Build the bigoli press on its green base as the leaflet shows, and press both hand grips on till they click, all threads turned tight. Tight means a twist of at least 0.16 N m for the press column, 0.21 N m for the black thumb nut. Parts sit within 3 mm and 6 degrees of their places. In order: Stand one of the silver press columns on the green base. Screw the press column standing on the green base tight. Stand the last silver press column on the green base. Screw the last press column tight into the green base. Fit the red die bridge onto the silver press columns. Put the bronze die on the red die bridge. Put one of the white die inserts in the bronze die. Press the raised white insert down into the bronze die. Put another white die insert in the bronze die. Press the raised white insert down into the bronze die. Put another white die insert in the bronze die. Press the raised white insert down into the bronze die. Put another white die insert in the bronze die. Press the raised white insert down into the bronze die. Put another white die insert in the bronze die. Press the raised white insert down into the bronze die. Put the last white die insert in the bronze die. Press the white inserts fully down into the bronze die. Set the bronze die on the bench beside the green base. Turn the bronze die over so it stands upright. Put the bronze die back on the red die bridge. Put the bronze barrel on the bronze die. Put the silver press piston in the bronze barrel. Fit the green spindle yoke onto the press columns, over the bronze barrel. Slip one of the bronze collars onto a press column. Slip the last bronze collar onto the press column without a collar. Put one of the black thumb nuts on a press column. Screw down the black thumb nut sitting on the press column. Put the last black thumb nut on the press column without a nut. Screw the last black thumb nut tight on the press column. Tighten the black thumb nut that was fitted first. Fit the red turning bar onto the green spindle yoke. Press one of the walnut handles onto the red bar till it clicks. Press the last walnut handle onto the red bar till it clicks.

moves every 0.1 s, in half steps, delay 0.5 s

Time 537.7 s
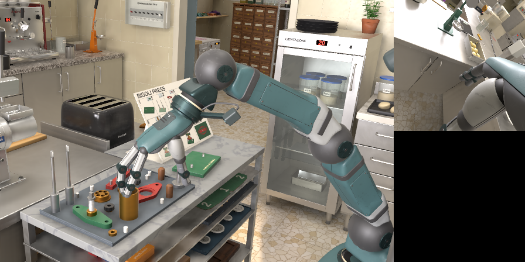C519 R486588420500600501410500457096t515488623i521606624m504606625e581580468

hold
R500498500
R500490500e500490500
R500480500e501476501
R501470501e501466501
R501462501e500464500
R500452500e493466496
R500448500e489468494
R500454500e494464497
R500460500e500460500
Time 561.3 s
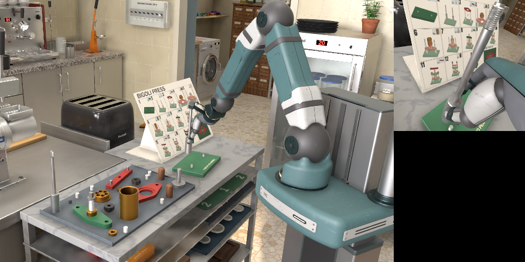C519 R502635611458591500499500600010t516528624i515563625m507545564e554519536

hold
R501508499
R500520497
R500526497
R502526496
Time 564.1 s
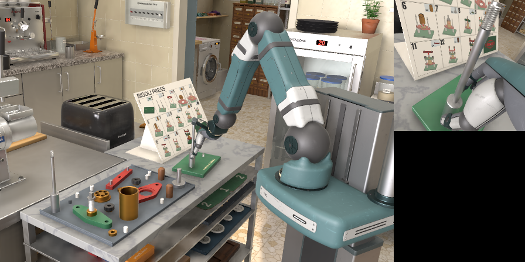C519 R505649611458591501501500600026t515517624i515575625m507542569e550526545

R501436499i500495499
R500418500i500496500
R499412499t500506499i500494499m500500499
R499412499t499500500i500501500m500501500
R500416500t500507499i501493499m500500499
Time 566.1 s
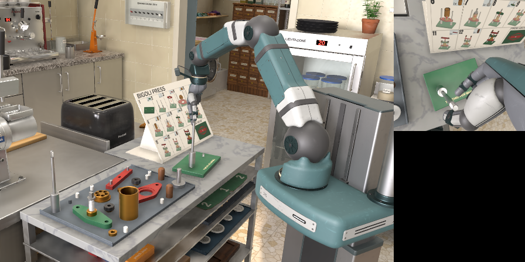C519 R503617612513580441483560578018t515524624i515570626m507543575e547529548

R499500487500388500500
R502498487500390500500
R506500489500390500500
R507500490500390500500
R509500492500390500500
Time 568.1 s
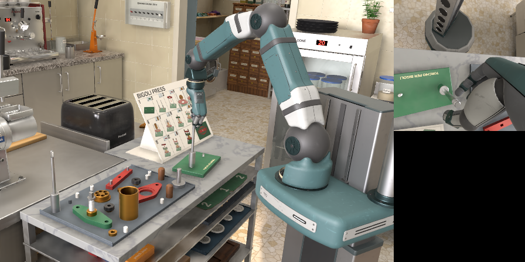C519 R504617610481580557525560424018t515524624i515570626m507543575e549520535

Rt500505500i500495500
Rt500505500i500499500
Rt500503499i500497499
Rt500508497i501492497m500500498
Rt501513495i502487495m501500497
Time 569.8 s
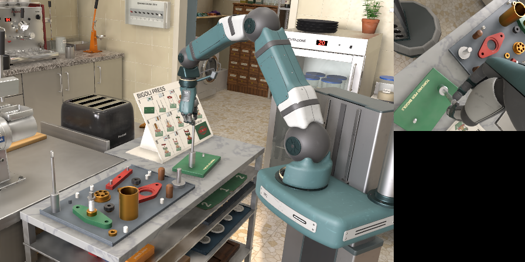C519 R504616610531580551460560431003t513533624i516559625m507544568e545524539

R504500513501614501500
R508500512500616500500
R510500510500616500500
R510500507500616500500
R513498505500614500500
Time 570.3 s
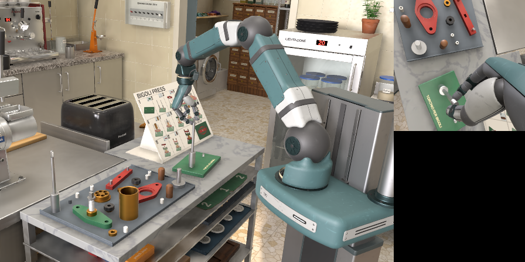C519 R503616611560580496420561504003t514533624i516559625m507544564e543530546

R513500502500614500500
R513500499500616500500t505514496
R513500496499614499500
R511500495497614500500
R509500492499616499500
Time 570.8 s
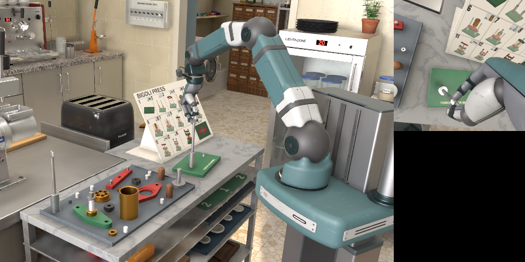C519 R503616612525580445467560573004t514533624i516559625m507545563e546530548

R509500489500616500500
R506500489500614500500
R502498487499616499500
R499500487497616500500
R498500489500612500500
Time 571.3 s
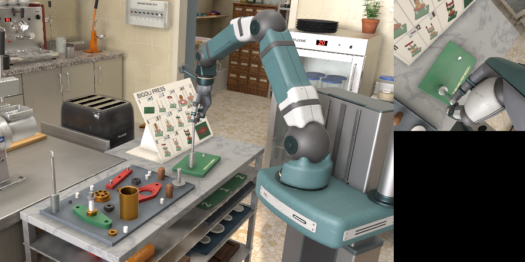C519 R504616612463580452548560564004t515533624i516559625m507545563e551524543

R496500490500598500500
R496500493499578499500
R497500497500544500500
R499500499500516500500
hold
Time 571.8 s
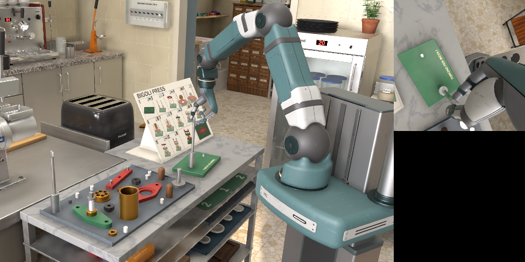C519 R505617611441580511579560486003t515533624i516559625m507545563e553519536

hold
Rt504511497i501492498
Rt501504499i500497499
Rt500499500i500501500
Rt500497500i500503500
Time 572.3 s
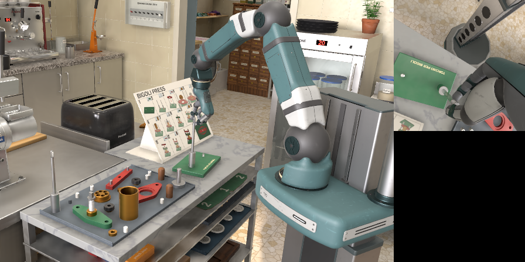C519 R505617610456580541558560445004t515533624i516559625m507545563e552519535

Rt500497500i500503500
hold
hold
Ri500501500m500499503
R500498500500494500500i499502500m500500504
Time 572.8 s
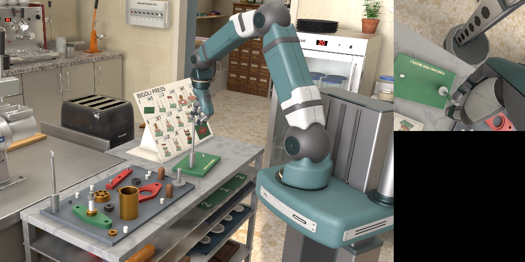C519 R505617610457580541558560445007t515531624i516560625m507545563e552519535

R503500503500468500500m500497506
R504500507500438500500i499502500m500499507
R504500510500412500500m500500504
R502500511500394500500m499501504
R501500513500386500500
R500500511500384500500
R497500511501386501500m500501502
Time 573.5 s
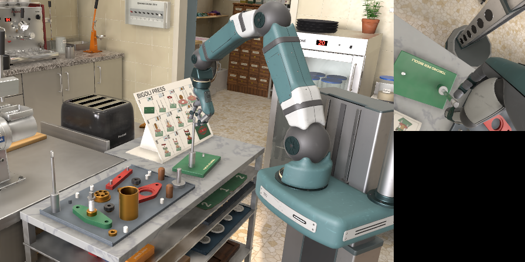C519 R504617610452580537563560451010t515529624i515564625m507544567e552519535

R493500510501384501500
R490500510500384500500
R490500507500386500500
R487500504500386500500
R487500501500384500500
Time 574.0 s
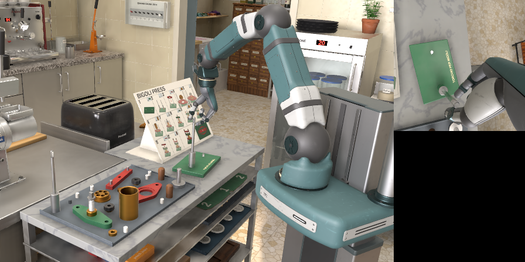C519 R505616611443580481576560524010t515529624i515566625m506543573e553521539

R487500498501384501500
R489500494501384501500
R490500493500384500500
R490500490500386500500
R492500488500386500500
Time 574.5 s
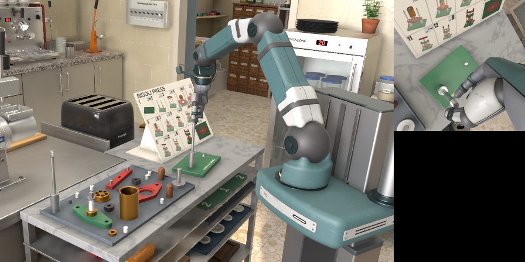C519 R504616612490580440514561578011t515529624i515566625m506544574e549527546

R496500487500386500500
R499498487500386500500
R502498487500384500500
R505500487499384499500
R506500489500384500500
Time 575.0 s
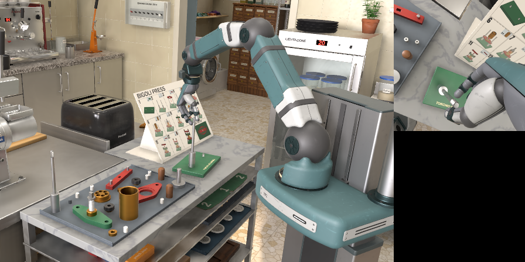C519 R503617611548580464436560548011t515529624i515566625m506544574e544531548

R507500490500384500500
R512498492499386499500
R511500495500386500500
R511500498500388500500t500505500i500496500
R511500500500402500500
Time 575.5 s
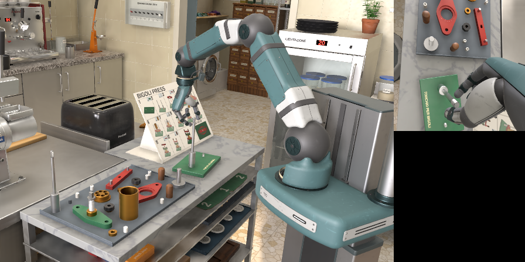C519 R503616610554580526428560466011t515529624i515566625m506544574e543527542

R510500502499420499500i500496500
R504500502499454499500t500499500i500496500
Ri500496500
Rt500503499i500499499
Rt501509498i501494498m500500498
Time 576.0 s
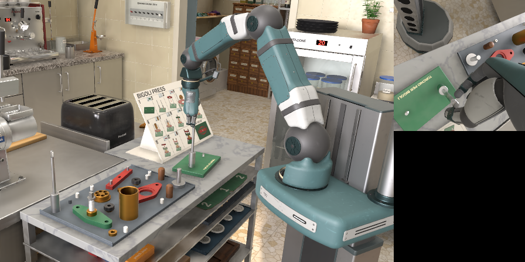C519 R504617610503580560495560420010t515530624i515565625m506544574e548521536

Rt501512497i501491497m500500497
hold
R499500499500506500500i502491497m500500497
R496500498501532501500t501510497m500500497
R493500498501562501500t501511497i502490497m500500497
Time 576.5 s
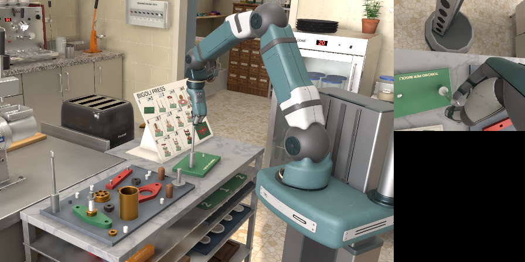C519 R504617610481580557526560424006t515531624i515561625m506544574e549520535

R490500498500588500500t501512497m500500497
R489500502500606500500t502513496i501489496m500500497
R487500504500614500500t504511497i501491497m500500497
R487500507501616501500t505513496i501490496m500500497
R490500510501616501500t505514495i501489496m500500497
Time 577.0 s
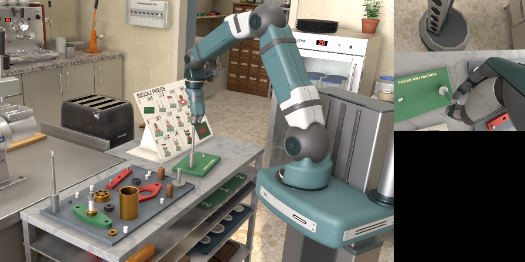C519 R504617610491580559512560421003t515533624i516560625m506544570e549520535

R494500511501616501500
R495500513501614501500m500501498
R498500513500614500500t504514496
R501500513500614500500
R504500513501616501500
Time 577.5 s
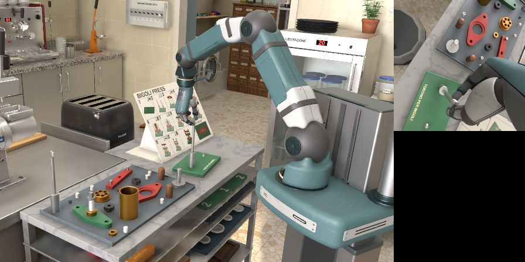C519 R503616610546580539440560448003t514533624i517559624m506544565e544525540

R508500512501616501500
R510500510500616500500
R510500507500614500500
R513500505500614500500
R513500502500616500500
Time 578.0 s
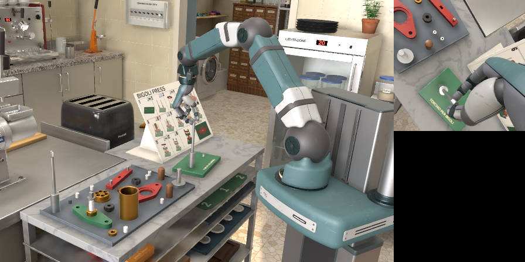C519 R503617611556580478426560529004t514533624i516559624m506545563e543531547

R513500499499616499500
R513500496499616499500
R511500495500616500500
R512500492500616500500t505515496i501490497
R509500489497614500500
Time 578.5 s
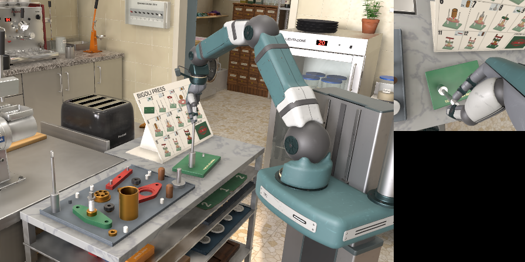C519 R504617612506580441491560580004t514533624i516559624m506545563e547529547

R506500489497614500500
R503500489499614499500
R499500487499616499500
R496500487500612500500
R496502490500598500500
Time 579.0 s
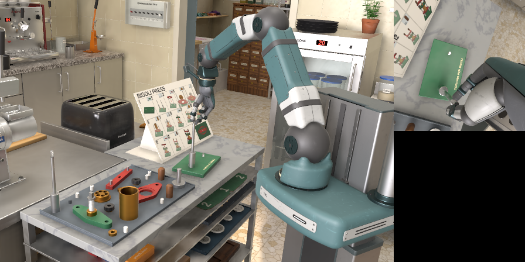C519 R505617611449580468567560544004t514533624i516559625m506545563e552523541

R496500493500578500500
R496500496500546500500
R499500499500516500500
hold
hold
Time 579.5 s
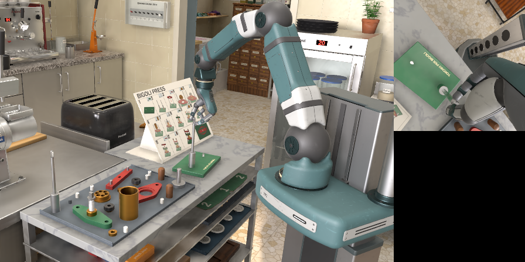C519 R505617610446580528571561464004t515533624i516559625m506545563e553519535

Rt502507498i501495499
Rt500499500i500499500
Rt500498500i500502500
Rt500496500i499504500
Ri500504500
hold
Rt500498500m500500502
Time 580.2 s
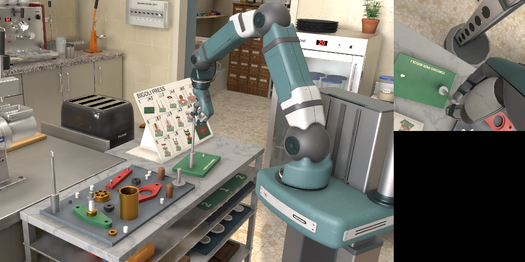C519 R505617610456580541558560445006t515532625i516560625m506545563e552519535

Rt501499500m500498504
R501500501500484500500i499501500m500498508
R504500504500454500500m500499504
R505500509500422500500m500500502
R504500510500400500500m500500502
R502500511500390500500
R498500513500384500500
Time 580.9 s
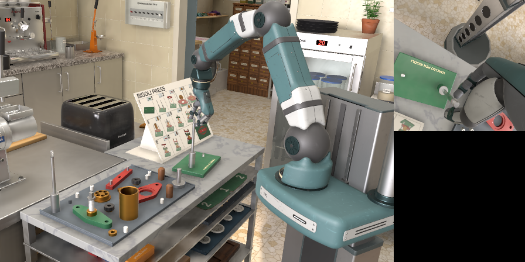C519 R504617610456580542558560445011t515528625i516564625m506545564e552519535

R498500513500384500500m500500502
R494500511500384500500m500500502
R491500508500384500500m500500502
R490500507500384500500m500500502
R489500505501386501500
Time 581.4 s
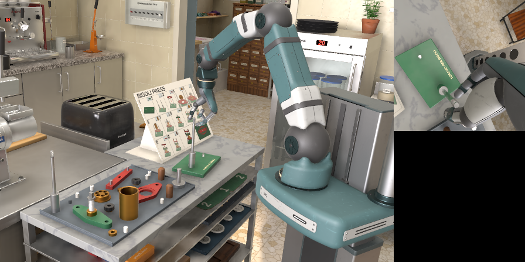C519 R505617611440580501580560499011t515528625i515565625m507543570e553520537

R489500502501386501500m500501502
R487500498500384500500
R486500497500384500500
R489500494500384500500
R492500491500386500500
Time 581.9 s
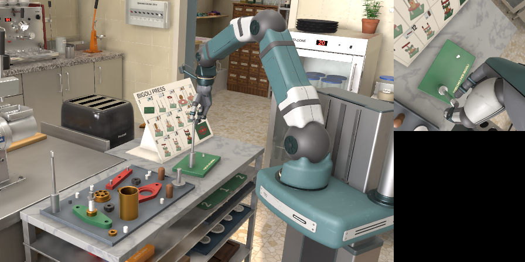C519 R504617612472580446538560570011t515528625i515565625m507543573e551525545

R492500491500384500500
R495500489500384500500
R496500487500386500500
R500500486500386500500
R502498487500386500500
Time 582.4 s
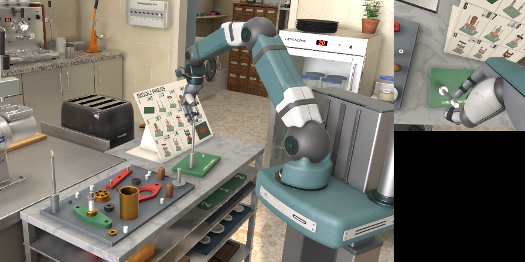C519 R503617611534580450455560566011t515528625i515565625m507544574e545530548

R506500489500386500500
R507500490500386500500
R510500490500384500500
R510498493500384500500
R513498496499386499500
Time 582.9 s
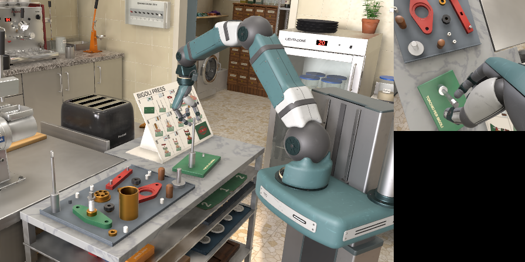C519 R503617611560580507421560491011t515528625i515565625m507544574e543529545

R513500499499394499500t500506500i501496501
R510500502500410500500
R506500500500440500500t500506500i501495500
R503500500500472500500t499501500i500492500
Rt500506498i501493498m500500499
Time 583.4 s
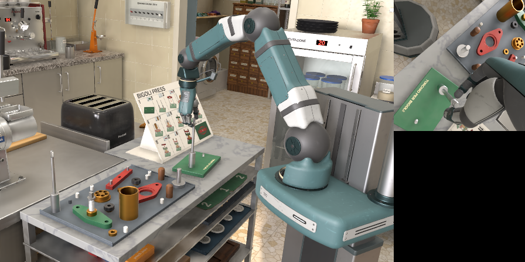C519 R504617610521580557471560426011t515528625i515565625m507544574e546523538

Rt500512496i501489496m500500497
Rt501517494i503486494
Rm500500497
Ri502486495m500500497
R497500500500518500500m500500497
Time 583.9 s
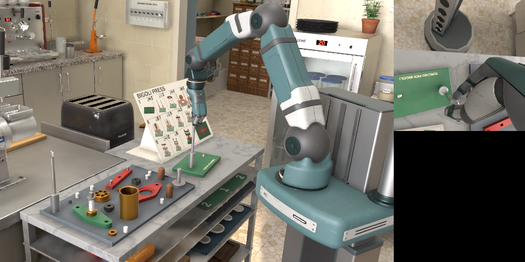C519 R504617610481580557525560424006t516532625i516561626m507544575e550520535

R493500498500548500500m500500497
R490500498501576501500
R487500501501598501500m500500497
R486500502501612501500
R487500507501614501500m500500497
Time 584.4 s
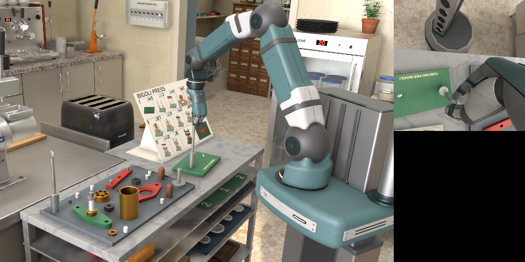C519 R504617610481580557526560424003t516534624i516559625m507544571e549520535

R488500508500616500500
R490500512500616500500m500500497
R494500514501614501500
R497500514503614500500
R500500514501616501500
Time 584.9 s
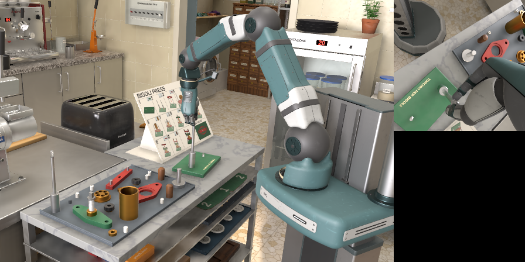C519 R504617610525580555467560427003t515533624i516559625m507544566e545523538

R502500514500616500500
R507500513500616500500
R508500512500614500500
R511500509500616500500
R513500507500616500500
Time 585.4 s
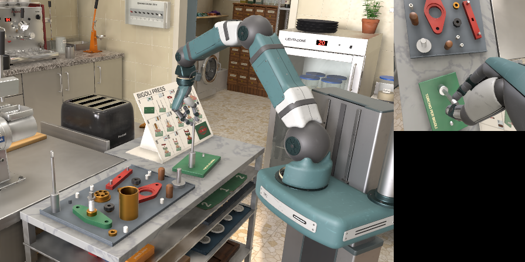C519 R503617611560580503420560495003t515533624i516559625m507544563e542529545

R514500503500614500500
R514500500500614500500
R514500498499614499500
R514500495497616500500
R512500492499616499500
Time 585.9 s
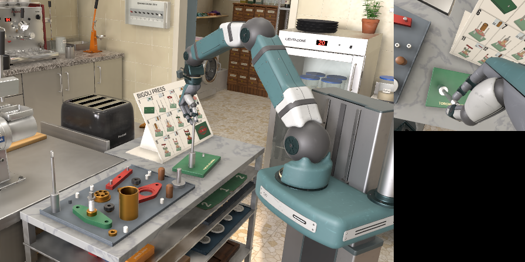C519 R503617611531580448459560569003t515533624i516559625m507544563e546530548

R510498490500614500500
R507500487500614500500
R506500486499616499500t504515495m500501500
R503498486497616500500
R498498486499616499500
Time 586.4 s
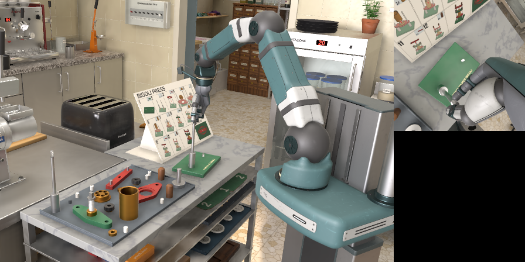C519 R504617612468580449542560568003t514533624i516559625m507544563e551525544

R496500487500606500500
R496500490500590500500
R496498493500562500500
R497498497500528500500
hold
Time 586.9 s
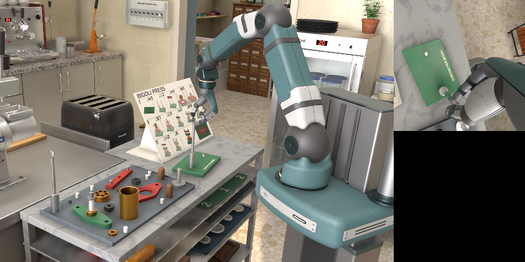C519 R505617611440580504580560495004t515533624i516559625m507545563e553520537

hold
hold
hold
Rt501508498i501493498
Rt500499500i500499500
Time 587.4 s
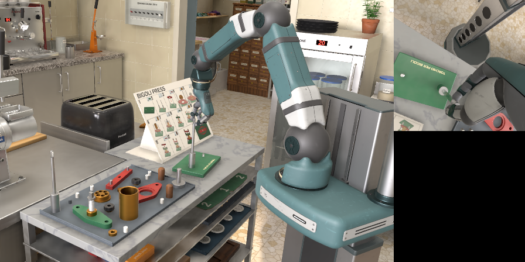C519 R505617610456580541558560445004t515533624i516559625m507545563e552519535

Rt500498500i500502500
R499500499t500496500i499504500
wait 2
Ri500501500
Ri500501500m500498503
R501500501500484500500i500501500m500499504
R504500504500454500500i500501500m499499507
R505500509500424500500
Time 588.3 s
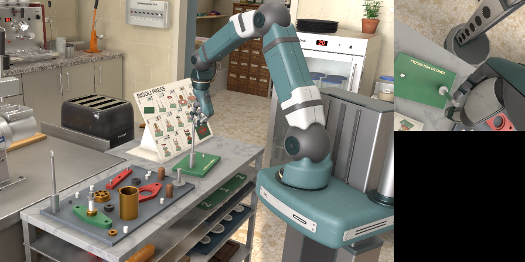C519 R504617610456580541558560445010t515529624i515563626m507545563e552519535

R504500510500400500500
R502500511500388500500m500500502
R500500514500386500500m500500502
R497500514500386500500m500500502
R494500511500384500500m500500502
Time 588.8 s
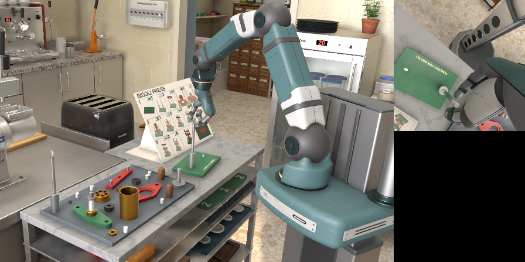C519 R505617610448580530569560460010t515529624i515565626m506543568e552519535

R491500508501384501500m500500502
R490500507501384501500m500500502
R490500504500386500500
R489500502500384500500
R487500498500386500500
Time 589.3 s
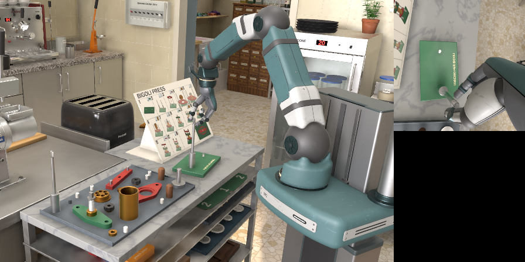C519 R505617611448580469569560540011t515528624i515565626m506543572e553522540

R486500497500386500500
R489500494500384500500
R490500493500384500500
R492498488500386500500
R496500487500386500500
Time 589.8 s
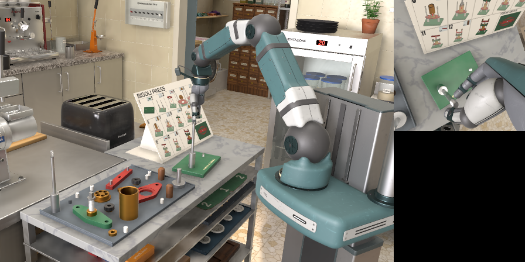C519 R504617612503580440496560580010t515528624i515565626m506543574e549528547

R496500487500384500500
R500500489500386500500
R502500487500384500500
R505500487500386500500
R507498490500386500500
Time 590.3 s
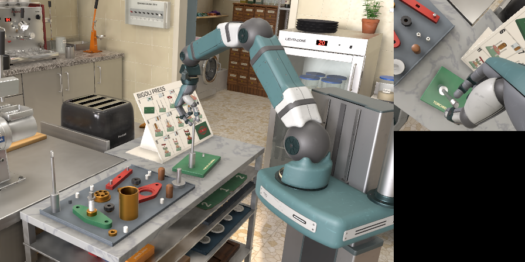C519 R503617611555580475428560533010t515528624i515565626m506543574e544531548

R510498490500384500500
R510500493500384500500
R513500496499386499500
R513500499499394499500t500505500i500494500
R510500502500410500500
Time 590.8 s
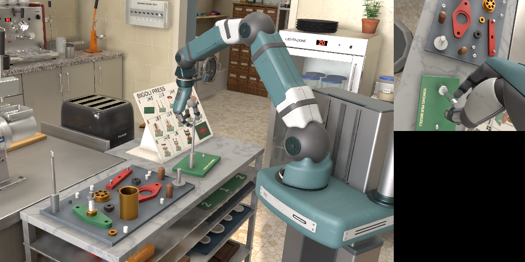C519 R503617610548580537436560452010t515528624i515565626m506543574e543527542

R506498500500438500500i500493500
R503498500500472500500t500501500i500496499
Rt501507498i502491497m500500499
Rt501513496i502487495m500500497
Rt501514495i502486494
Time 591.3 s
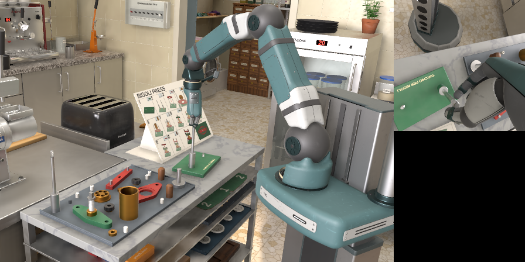C519 R504617610493580560510560421007t515530624i515563626m506543574e548521536

Rt501515495i502486495m500500497
Rm500500497
R497500500500516500500t501514496m500500497
R494500500500546500500m500500497
R490500498501578501500
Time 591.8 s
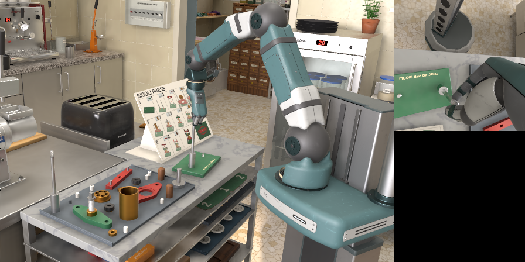C519 R504617610481580557525560424003t515533624i516559625m506543572e550520535

R487500501501600501500m500500497
R487500504501610501500
R487500507501614501500m500500497
R490500510500616500500
R491500511500616500500
R495500513501616501500m500501498
